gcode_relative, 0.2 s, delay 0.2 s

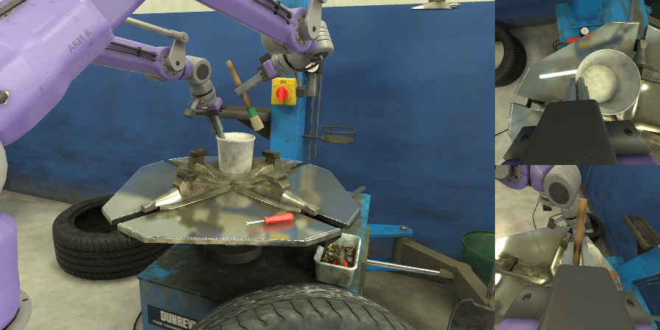R 644 -205 453, 29 83 -48, 96 -24 17, 14. L 746 -89 295, 50 -8 -86, -7 -100 5, 3. Camera -224 -559 519, 89 35 -28, 37 -93 2

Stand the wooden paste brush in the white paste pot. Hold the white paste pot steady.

T1 G91 G1 X28.3 Y16.8 Z-6.2 A7.2 B0.0 C-3.3 S0.4
T2 G91 G1 X0.0 Y0.0 Z0.0 A0.0 B0.0 C0.0 S0.4
